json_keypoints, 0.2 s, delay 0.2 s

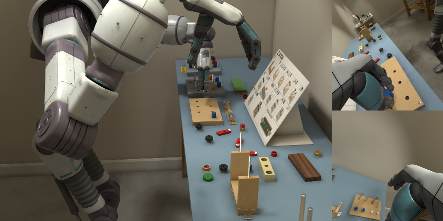R 470 -601 1352, 1 1 -100, 96 -26 1, 119, tips 21 -14 152, 30 130 154, 6 130 155. L 512 350 905, 0 0 -100, 0 100 0, 11, tips 21 -42 153, 34 -72 155, 9 -74 155. Base. Camera 331 -1613 1696, 0 91 -42, 100 -2 -3
{"right": {"points": [468.2, -601.7, 1472.4, 402.6, -582.5, 1351.7, 536.7, -619.0, 1353.1], "thumb": [21.3, -13.6, 151.9], "index": [29.9, 129.6, 153.6], "middle": [5.8, 130.3, 154.5]}, "left": {"points": [512.9, 349.6, 1025.1, 512.4, 364.9, 905.1, 512.5, 334.2, 905.2], "thumb": [20.6, -41.9, 153.4], "index": [33.8, -72.2, 154.8], "middle": [9.2, -73.8, 154.6]}, "base": [0.0, 0.0, 0.000]}

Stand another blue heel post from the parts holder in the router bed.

{"right": {"points": [468.5, -601.7, 1472.5, 402.7, -582.7, 1351.9, 536.8, -619.2, 1353.1], "thumb": [21.2, -13.5, 151.9], "index": [30.0, 129.5, 153.6], "middle": [5.7, 130.2, 154.5]}, "left": {"points": [487.8, 446.2, 1026.9, 486.7, 456.5, 906.9, 486.7, 436.5, 906.8], "thumb": [22.0, -48.7, 152.0], "index": [32.9, -68.1, 153.7], "middle": [9.1, -70.5, 153.1]}, "base": [0.0, 0.1, 0.000]}
